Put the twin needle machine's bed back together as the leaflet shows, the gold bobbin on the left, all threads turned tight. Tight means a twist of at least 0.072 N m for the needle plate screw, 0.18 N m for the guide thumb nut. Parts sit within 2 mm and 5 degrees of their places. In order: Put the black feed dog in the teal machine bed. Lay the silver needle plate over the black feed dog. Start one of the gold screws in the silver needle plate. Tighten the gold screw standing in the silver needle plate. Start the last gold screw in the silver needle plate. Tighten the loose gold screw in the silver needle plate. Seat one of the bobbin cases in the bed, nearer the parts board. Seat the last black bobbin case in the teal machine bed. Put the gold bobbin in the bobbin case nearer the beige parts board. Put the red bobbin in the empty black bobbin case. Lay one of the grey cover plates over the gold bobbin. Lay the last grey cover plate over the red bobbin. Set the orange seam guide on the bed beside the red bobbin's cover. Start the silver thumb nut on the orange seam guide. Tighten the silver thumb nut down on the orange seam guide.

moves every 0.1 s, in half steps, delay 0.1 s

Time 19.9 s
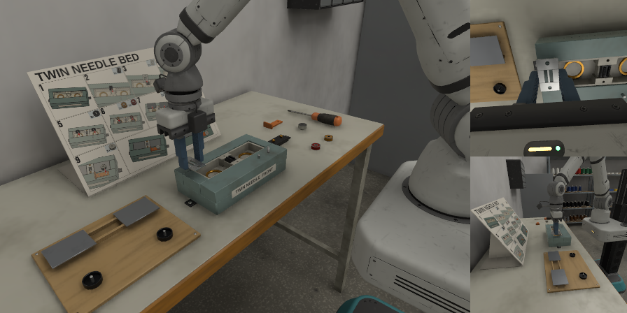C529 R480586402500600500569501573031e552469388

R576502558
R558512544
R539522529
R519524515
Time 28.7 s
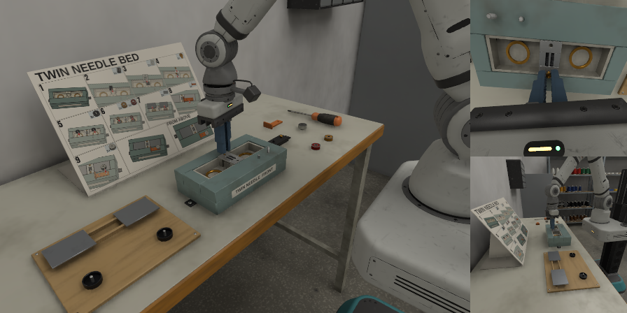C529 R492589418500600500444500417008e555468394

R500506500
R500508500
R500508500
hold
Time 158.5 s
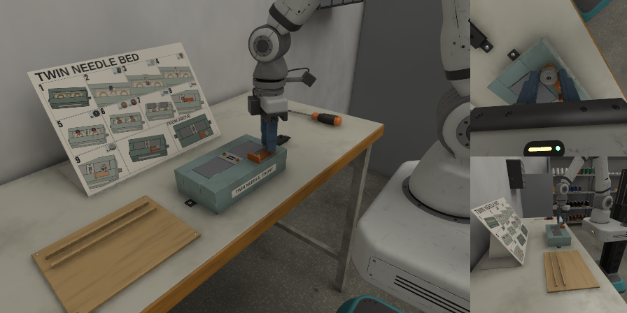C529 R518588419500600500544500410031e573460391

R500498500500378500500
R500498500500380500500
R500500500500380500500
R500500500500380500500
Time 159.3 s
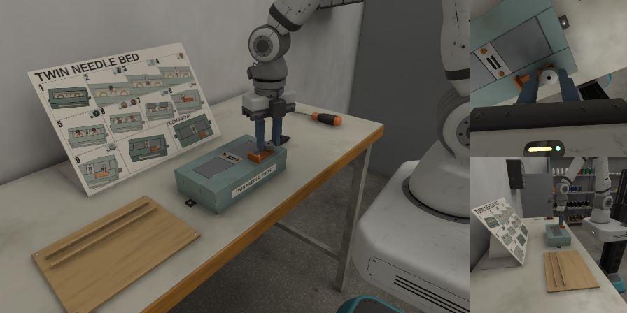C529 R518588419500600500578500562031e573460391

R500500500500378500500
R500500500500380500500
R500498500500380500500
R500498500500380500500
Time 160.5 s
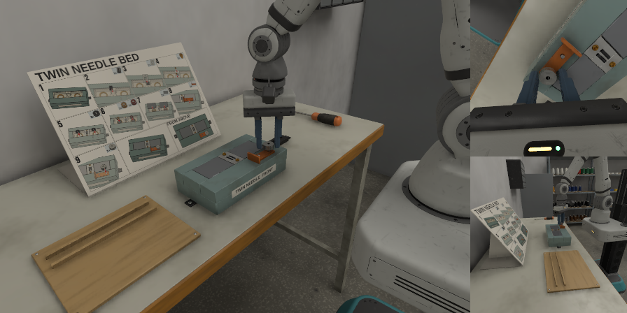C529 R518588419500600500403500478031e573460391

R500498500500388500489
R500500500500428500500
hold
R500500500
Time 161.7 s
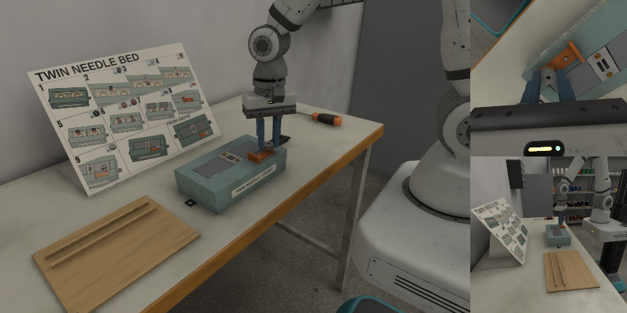C529 R518587419500600500400500504024e573460391

R499500499500622500500
R499500499500622500500
R499500499500620500500
R499500499500620500500
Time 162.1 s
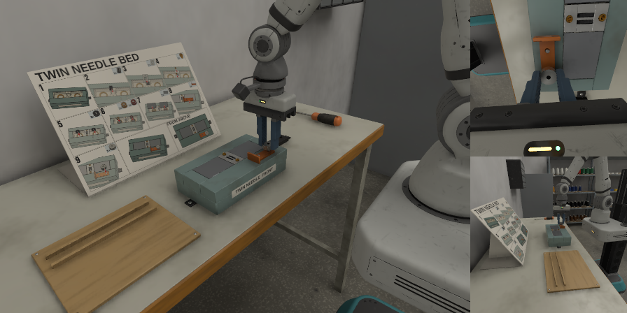C529 R518587419500600500441500580024e573460391

R499500499500620500500
R499500499500620500500
R497500500500622500500
R499500501500622500500
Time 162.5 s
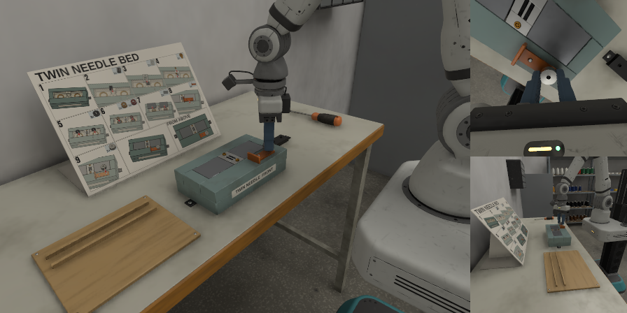C529 R518588419500600500525500597024e573460391

R499500501500620500500
R499500501500620500500
R499500501500620500500
R499500501500620500500
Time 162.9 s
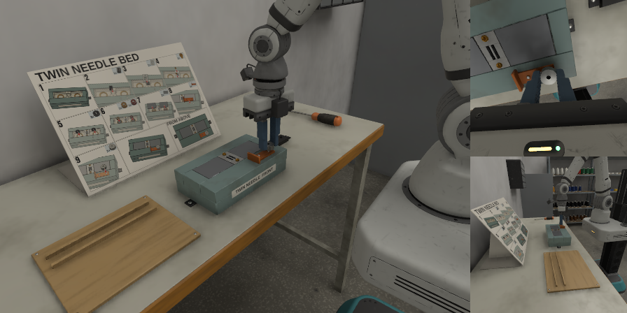C529 R518588418500600500591500540024e573460391

R499500501500622500500
R499500501500622500500
R500500500500620500500
R500500500500620500500
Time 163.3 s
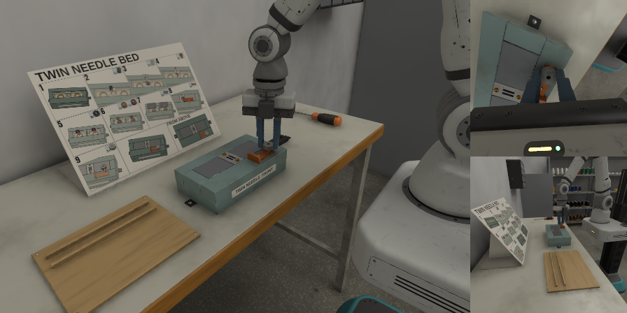C529 R518588418500600500589500453024e573460391

R500500500500620500500
R500500500500620500500
R500500500500622500500
R500500500500614500510
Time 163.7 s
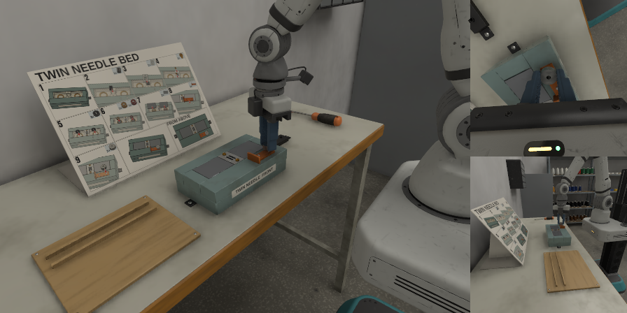C529 R518588419500600500519500402024e573460391

R500500500500570500507
R500500500500526500500
hold
R500500500500492500500
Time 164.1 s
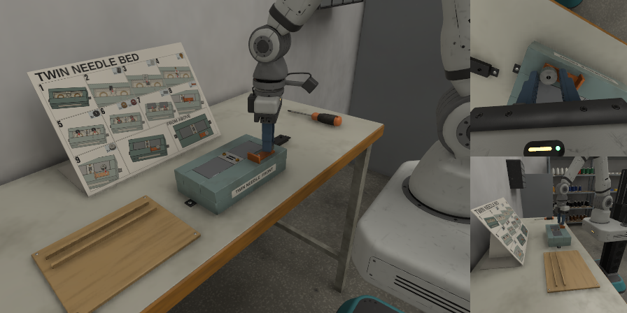C529 R518588419500600500476500403031e573460391

R500500500500450500500
R500500500500404500500
R500500500500384500500
R500500500500380500500
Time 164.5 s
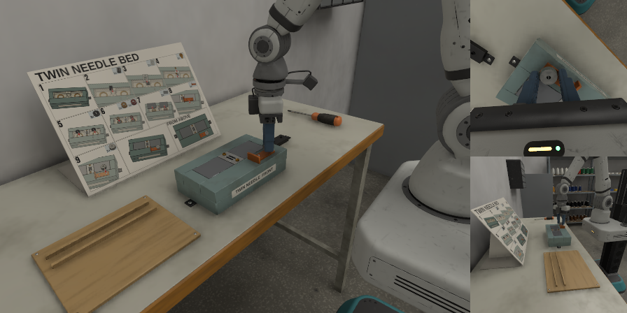C529 R518588419500600500523500403031e573460391

R500498500500380500500
R500498500500380500500
R500500500500378500500
R500500500500378500500
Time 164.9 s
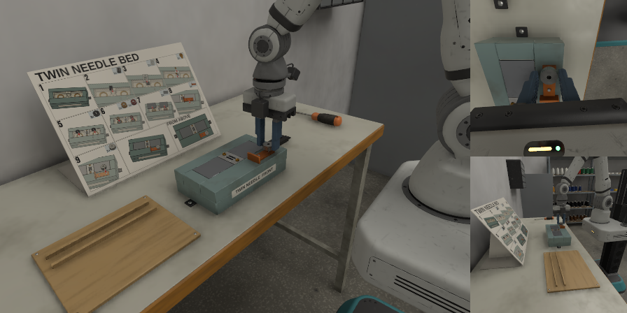C529 R518588419500600500590500457031e573460391

R500500500500380500500
R500500500500380500500
R500500500500380500500
R500500500500380500500
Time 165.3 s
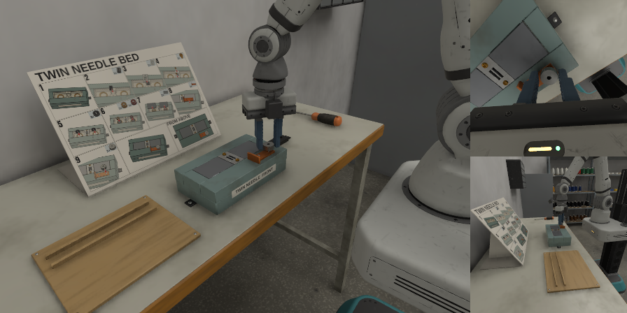C529 R518588419500600500590500544031e573460391

R500500500500380500500
R500500500500378500500
R500498500500378500500
R500498500500380500500
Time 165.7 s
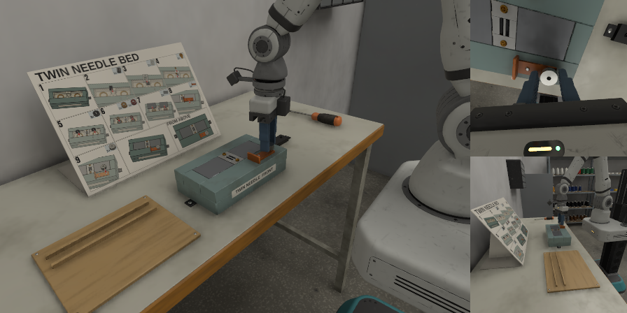C529 R518588419500600500522500598031e573460391

R500500500501380501500
R500500500501380501500
R501500499500380500500
R501500499500380500500
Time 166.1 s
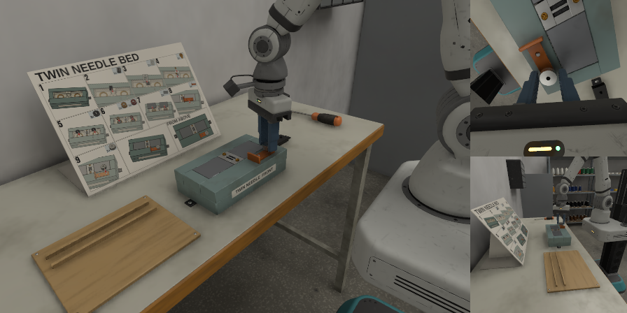C529 R518588419500600500438500578031e573460391

R500500500500380500500
R501500501500378500500
R500500500500378500500
R500500500500380500500
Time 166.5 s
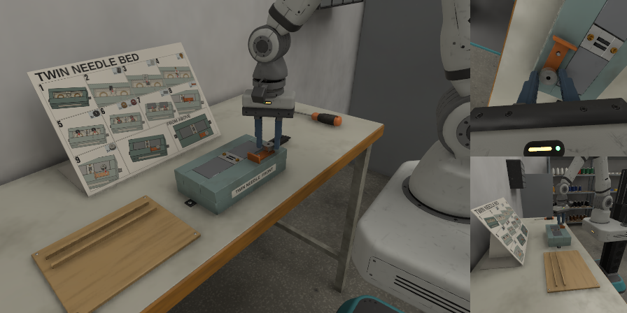C529 R518588419500600500400500499031e573460391

R500498500501380501500
R500498500501388501489
R500500500500430500500
R500500500500474500500
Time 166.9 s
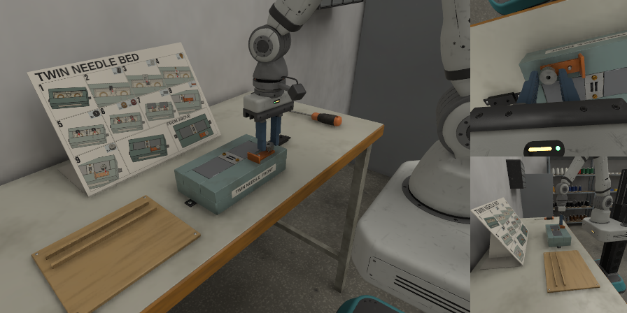C529 R518588419500600500433500426031e573460391

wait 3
R500500500500500500492
hold
hold
R500500500500550500500
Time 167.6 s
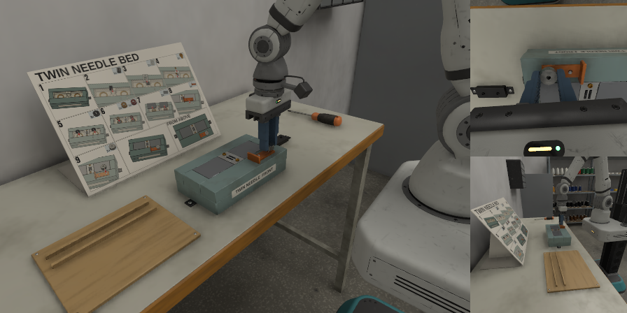C529 R518588419500600500436500423025e573460391

R500500500500600500500
R500500500500620500500
R500500500500620500500
R500500500500620500500
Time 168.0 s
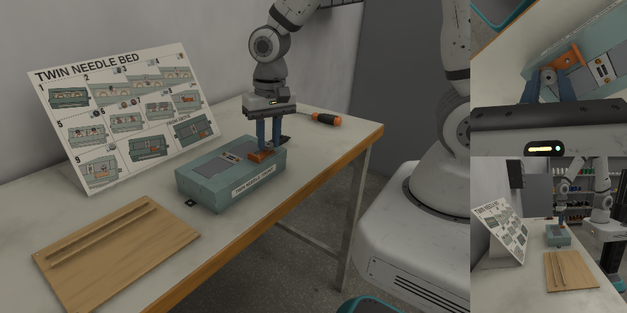C529 R518588419500600500400500493025e573460391

R500500500500620500500
R500500500500620500500
R500500500500620500500
R500500500500622500500
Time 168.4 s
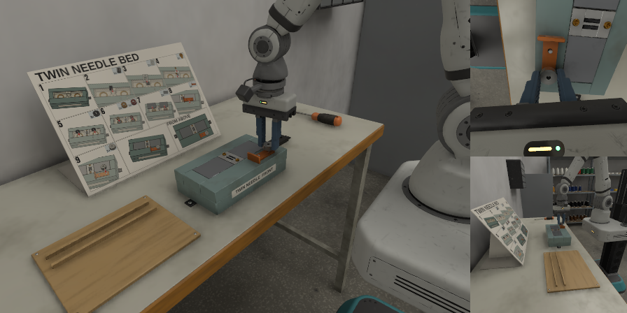C529 R518588419500600500432500573025e573460391

R500500500500622500500
R500500500500620500500
R500500500500620500500
R500500500500620500500
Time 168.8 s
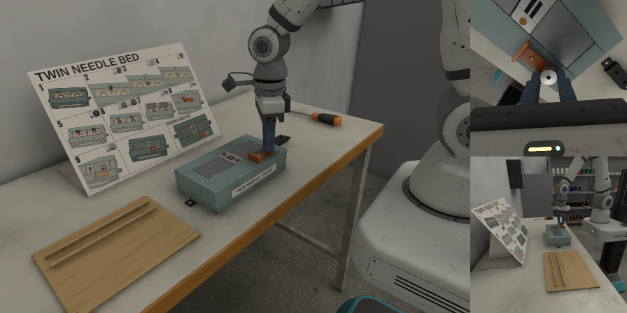C529 R518588419500600500514500599025e573460391

R500500500500620500500
R500500500500622500500
R499500501500622500500
R499500501500620500500
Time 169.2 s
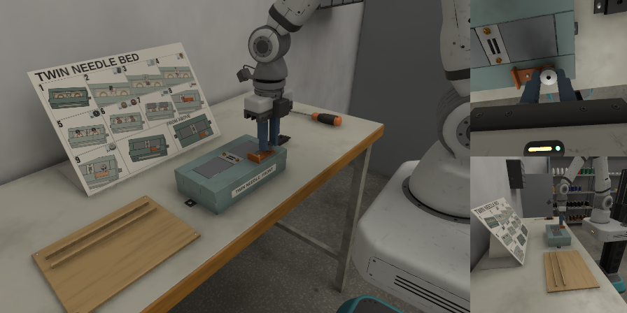C529 R518588419500600500587500550025e573460391

R500500500500620500500
R500500500501620501500
R500500500500620500500
R500500500500622500500
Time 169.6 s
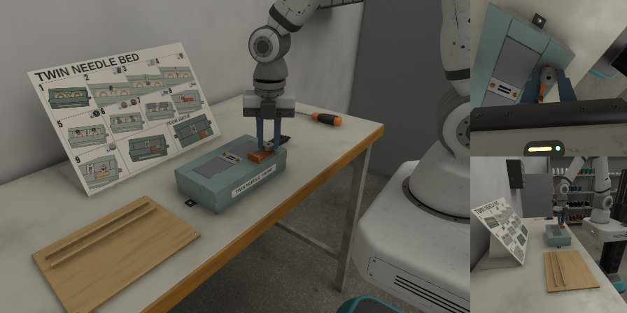C529 R518588419500600500593500464025e573460391

R500500500500622500500
R500500500500620500504
R500500500500620500500
R500500500500620500504
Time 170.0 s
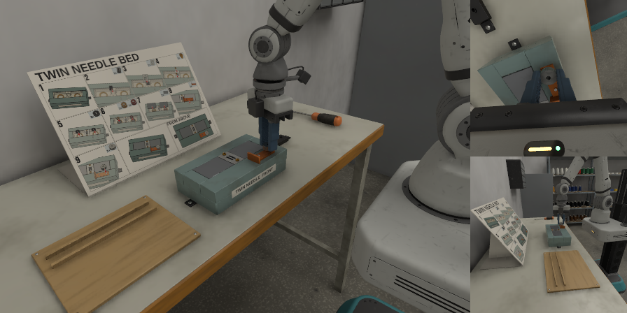C529 R518588419500600500530500405024e573460391

R500500500500612500510
R500500500500572500507
hold
R500500500500504500500
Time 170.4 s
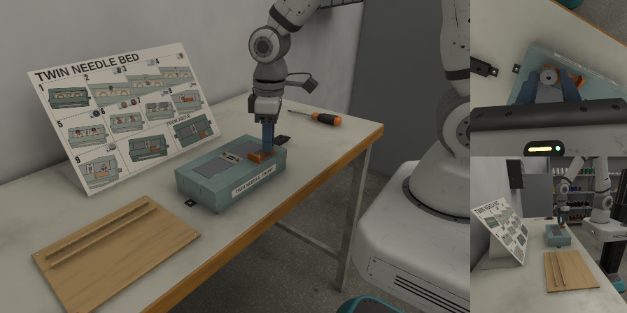C529 R518588419500600500477500403031e573460391

R500500500500492500500
R500500500500450500500
R500498500500404500500
R500498500500384500500
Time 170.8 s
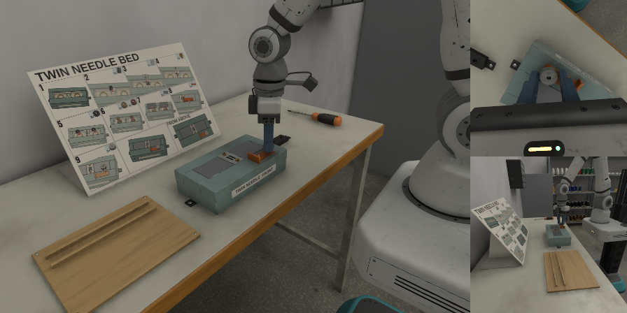C529 R518588419500600500512500401031e573460391

R500500500500380500500
R500500500500380500500
R500500500500380500500
R500500500500380500500
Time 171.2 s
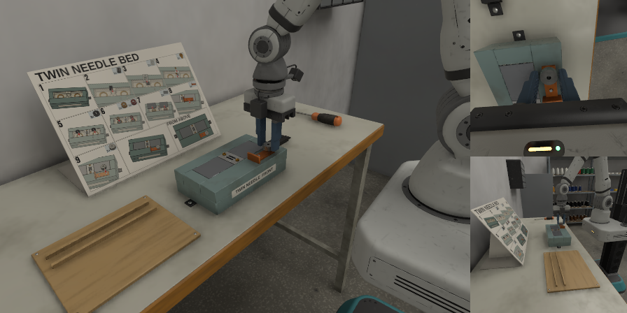C529 R518588419500600500585500447031e573460391

R500500500500380500500
R500500500500378500500
R500500500500378500500
R500500500500380500500
